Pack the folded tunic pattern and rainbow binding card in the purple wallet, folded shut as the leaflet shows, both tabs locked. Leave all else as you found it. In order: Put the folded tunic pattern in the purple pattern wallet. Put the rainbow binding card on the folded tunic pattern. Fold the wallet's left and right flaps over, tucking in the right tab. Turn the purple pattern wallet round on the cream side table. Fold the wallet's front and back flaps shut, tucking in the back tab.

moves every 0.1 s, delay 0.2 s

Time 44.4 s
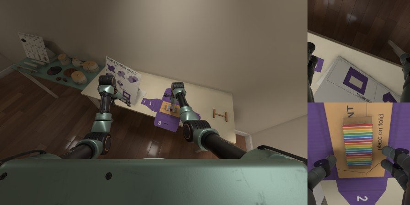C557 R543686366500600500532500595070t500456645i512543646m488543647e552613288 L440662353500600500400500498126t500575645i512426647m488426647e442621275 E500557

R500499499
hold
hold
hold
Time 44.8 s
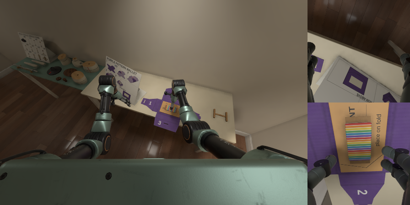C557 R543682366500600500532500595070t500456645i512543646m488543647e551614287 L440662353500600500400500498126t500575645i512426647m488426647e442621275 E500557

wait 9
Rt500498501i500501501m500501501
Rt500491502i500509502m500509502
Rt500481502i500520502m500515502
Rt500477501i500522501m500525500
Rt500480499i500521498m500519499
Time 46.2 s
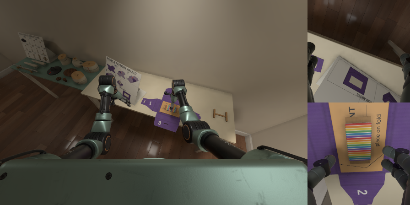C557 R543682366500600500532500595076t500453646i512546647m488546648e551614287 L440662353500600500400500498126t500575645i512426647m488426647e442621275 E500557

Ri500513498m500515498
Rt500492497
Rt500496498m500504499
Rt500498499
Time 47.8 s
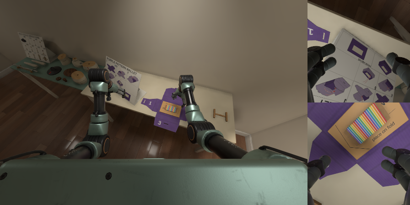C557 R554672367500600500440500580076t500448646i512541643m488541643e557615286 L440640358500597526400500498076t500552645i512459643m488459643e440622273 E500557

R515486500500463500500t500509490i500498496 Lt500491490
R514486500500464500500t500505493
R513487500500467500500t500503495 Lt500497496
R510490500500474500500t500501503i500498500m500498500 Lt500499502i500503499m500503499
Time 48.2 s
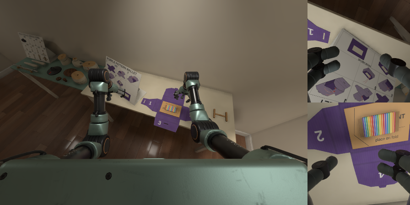C557 R560666367500600500407500537058t500460639i512535635m488535635e562615287 L440640358500597525400500498057t500539639i512465635m488465635e440622273 E500557

R506493500500483500500t500498502i500500501m500501500 Lt500502502i500499500m500499500
Rt500501500i500499500m500499500 Lt500499500i500501500m500501500
R501498499t500501496i500501500m500501500 Lt500499497i500499500m500499500
Li500499500m500499500
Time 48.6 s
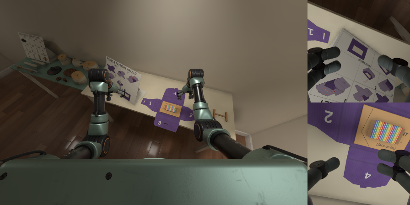C557 R564662368499600500400499499055t500463638i512534635m488534635e565614288 L440640358500597525400500498054t500537637i512466635m488466635e440622273 E500557

hold
R500502499 L500502499
R500508499e499507502 L500508499e500509501
R500517499e499516502 L500517499e500518501
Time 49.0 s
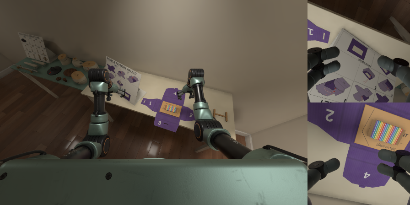C557 R564662368500600500400500498054t500464634i512535635m488535635e565614288 L440640358500597525400500498054t500536634i512465635m488465635e440622273 E500557

R500522499e499521502 L500522499e501522500
R500524499e500520501 L500523499e501522500
R500521499e500520501 L500521499e501521500
R500513498e500518502 L500514499e500519503
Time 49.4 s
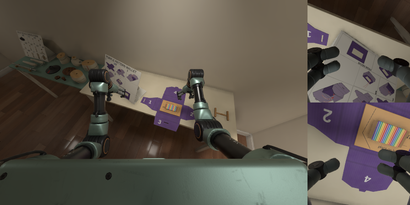C557 R564662368500600500400500498054t500464634i512535635m488535635e565614288 L440641358500597526400500498054t500536634i512465635m488465635e440622273 E500557

R500505498 L500506498
R500500499
hold
hold
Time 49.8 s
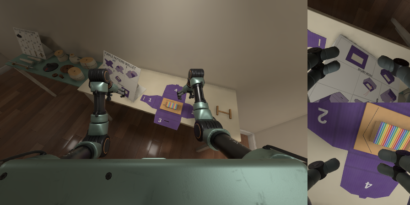C557 R564661367500600500400500498054t500464634i512535635m488535635e565614288 L440640358500597525400500498054t500536634i512465635m488465635e440622273 E500557

hold
B500500498
B500497489
B501492474
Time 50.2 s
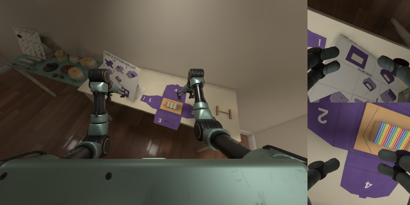C557 R564662368500600500400500498054t500464634i512535635m488535635e565614288 L440641358500597525400500498054t500536634i512465635m488465635e440622273 E500557

B501488458
B501484444
B501482435
L502498499 B501481433
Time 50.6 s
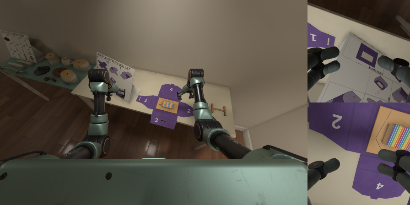C557 R565661368500600500400500498054t500464634i512535635m488535635e566614288 L441641358500597526400501498054t500536634i512465635m488465635e442622273 E500557

B501482435
B501484445
B500488458
B500493474
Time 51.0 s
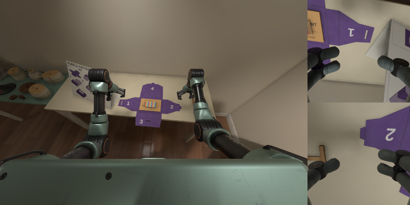C557 R564662367499600500400499498054t500464634i512535635m488535635e564614288 L440641358500597525400500498054t500536634i512465635m488465635e440622273 E500557

hold
hold
hold
hold
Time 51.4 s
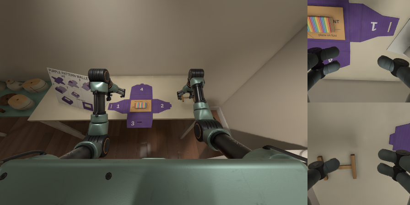C557 R564662368499600500400499498054t500464634i512535635m488535635e564614288 L440640358499597525400500498054t500536634i512465635m488465635e439622273 E500557

hold
hold
R501505499500500502500 L493514504498500499500
R500512500500500504500 L484530509496500498500
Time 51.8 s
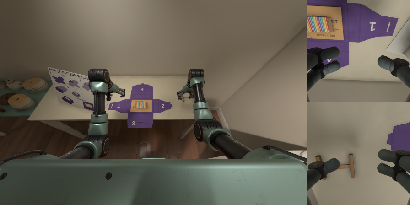C557 R564662368500600500400500498054t500464634i512535635m488535635e565614288 L440641358500597525400500498054t500536634i512465635m488465635e441622273 E500557

R499515501500500505500 L480537512496500497500
R499515501500500505500 L480536512496501496500
R500515500500500505500 L481535511496501497500
R501515500500500506500 L482536510496500497500
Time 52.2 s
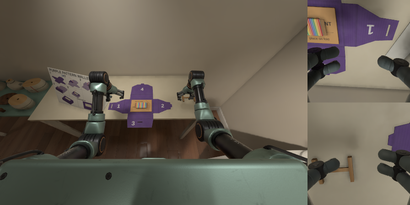C557 R564666368495600500400495498054t500464634i512535635m488535635e567614288 L435651361502598521400503498054t500536634i512465635m488465635e435621274 E500557

R501514500500499506500 L483538506497500497500
R500514500500499505500 L482539502497500498500
R500515500500500505500 L483539499498501498500
R500514500500500505500 L483537499498500498500
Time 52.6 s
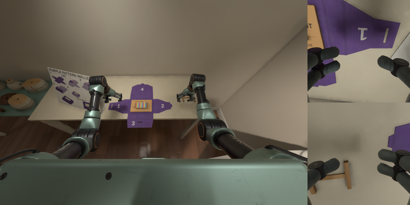C557 R564673369487599499401487498054t500464634i512535635m488535635e569613289 L427668366507599514400508498054t500536634i512465635m488465635e429618278 E500557

R500508500501500503500 L490523498
L497506499500500500500
R501499498
hold
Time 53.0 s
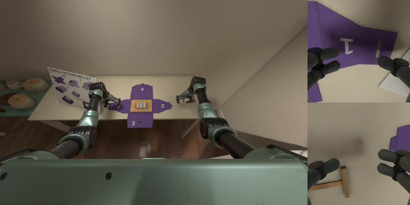C557 R564679369481598499402481498054t500464634i512535635m488535635e571612290 L421682365510599511401510498054t500536634i512465635m488465635e426616280 E500557

hold
hold
R499499500
hold
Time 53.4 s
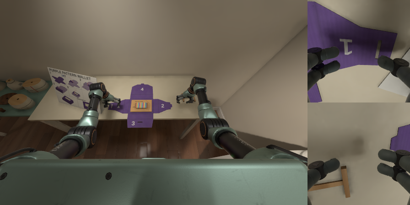C557 R564679369481598500402481498054t500464634i512535635m488535635e571612290 L421682366510599511401510499054t500536634i512465635m488465635e426616280 E500557

hold
hold
L500507500
L500514502
L500514502
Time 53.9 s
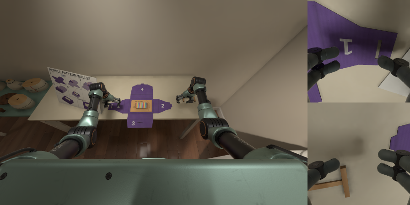C557 R564679369481598500402481498054t500464634i512535635m488535635e571612290 L421682365510599511401510499054t500536634i512465635m488465635e426616280 E500557

L500509500
L500506499
L500504499
hold
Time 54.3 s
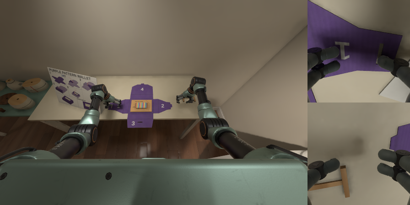C557 R564679369481598500402481498054t500464634i512535635m488535635e571612290 L421688366510599511401510499054t500536634i512465635m488465635e427615282 E500557

hold
hold
L502500499
L505500499499500499500t500501500
L509499499
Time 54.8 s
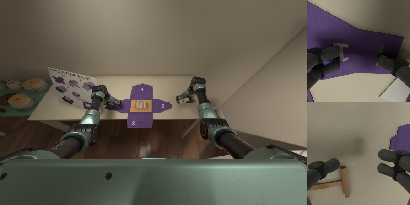C557 R564679369481598500402481498054t500464634i512535635m488535635e571612290 L421689367510599511400510499054t500536634i512465635m488465635e427615283 E500557

L513498499499500500500
L519499499498500499500
L524499500497500499500
L529499500497500499500
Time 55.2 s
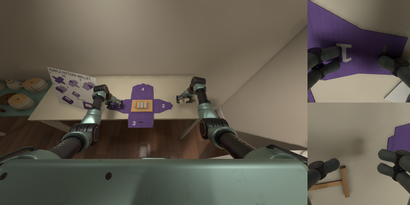C557 R564679369481598500402481498054t500464634i512535635m488535635e571612290 L424689367510599510401510499055t500537634i512465635m488465635e429615283 E500557

L531499500496500499500
L530499500496500498500
L528499500497500498500t500498501
L522499500498500499500
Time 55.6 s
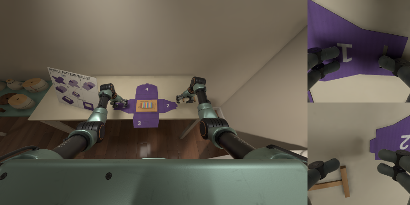C557 R564679369481598500402481498054t500464634i512535635m488535635e571612290 L435689367512599505401512498055t500537634i512465635m488465635e435614286 E500557

L516499499498500499500
L511499499
L505500499
L501499499t500499500
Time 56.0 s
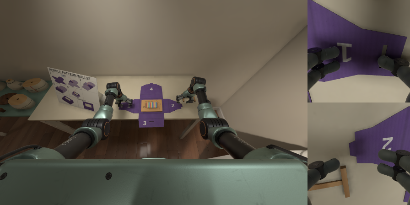C557 R564679369481598500402481498054t500464634i512535635m488535635e571612290 L445689367513599501401513498054t500536634i512465635m488465635e441612289 E500557

L499497499
L498493499500500499500
R500499499 L496488498500500498500
L490483497500500497500t500500499
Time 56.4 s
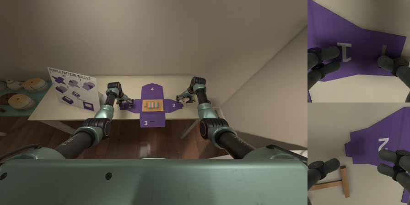C557 R564679369481598500402481498054t500464634i512535635m488535635e571612290 L446689367514599501401514497054t500536634i512465635m488465635e441612289 E500557

L483481495500500497500
L479485496500500498500
L480490498500500498500t500501500
L488494499
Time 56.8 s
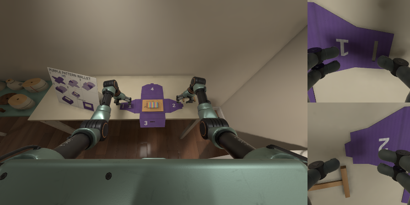C557 R564679369481598500402481498054t500464634i512535635m488535635e571612290 L442683366517599501401517497054t500536634i512465635m488465635e437613287 E500557

L496497499
hold
hold
R498506499 L500503499
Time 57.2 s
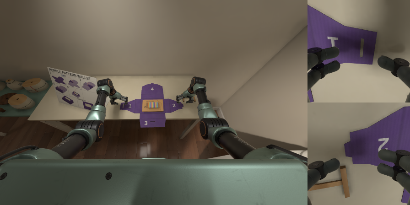C557 R564679369481598500402481498054t500464634i512535635m488535635e571612290 L437680366519598501402519497054t500536634i512465635m488465635e434613286 E500557

R496513499 L500508499
R496517499 L501513499
R499517499 L501515499
R500513498 L500513499
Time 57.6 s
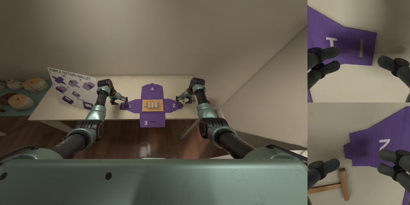C557 R563682369481598500402481498054t500464634i512535635m488535635e570612291 L437682366519598501402519497054t500536634i512465635m488465635e434613287 E500557

R500508498 L500508499
R500504499 L500504499
R500502499 L500502499
R500500499
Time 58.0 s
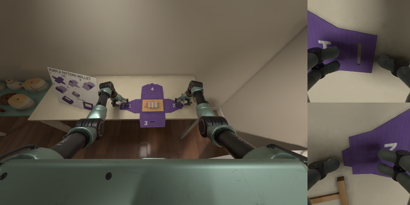C557 R562688369481598500402481498054t500464634i512535635m488535635e570611292 L437688366519598500402519497054t500536634i512465635m488465635e434612288 E500557

hold
hold
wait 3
R501498498
hold
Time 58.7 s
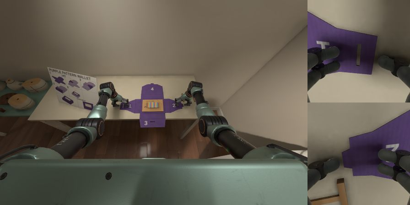C557 R562689369481598500402481498054t500464634i512535635m488535635e570610292 L437688366519598501402519497054t500536634i512465635m488465635e434612289 E500557

hold
hold
R500500499 L500500498
hold
hold
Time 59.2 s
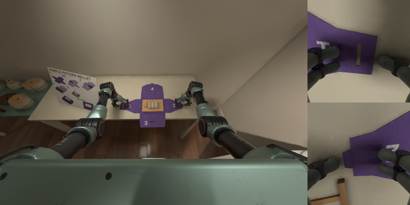C557 R563689369481598500402481498054t500464634i512535635m488535635e570611292 L437688366519598501402519497054t500536634i512465635m488465635e434612289 E500557

hold
R499500498
hold
R500501498
Rt500500501
R500500499
hold
R499500499t500499501 L501499499
R497500498 L504499500
R494500498 L507499499
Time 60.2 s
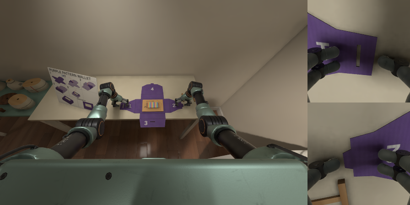C557 R563689369481598500402481498054t500464633i512535635m488535635e570610292 L437689366519598501402519497054t500536634i512465635m488465635e434612289 E500557

R492500498 L508499499
R492500498 L507499499
hold
Rt500500501 L502499499
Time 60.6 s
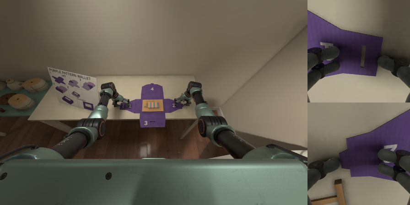C557 R561689369481598500402481498054t500464634i512535635m488535635e569611292 L439689366519598501402519497054t500536634i512465635m488465635e435612289 E500557

Lt500498500
Rt500501501
R498501499
R496501499500500499500t500502500 L502500499t500497500
R495501498500500497500
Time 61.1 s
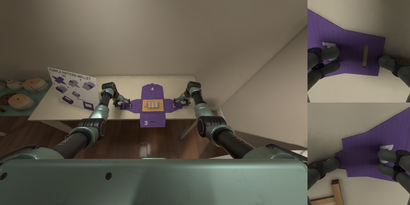C557 R560689369482598500402482498055t500463634i512535635m488535635e568611292 L440689367518598501402518497056t500538634i512465635m488465635e436612289 E500557

R494501498500500493500
R494502499500500490500t500504500 L502500499t500496500
R494501499500500489500
R494501499500500489500t500505499
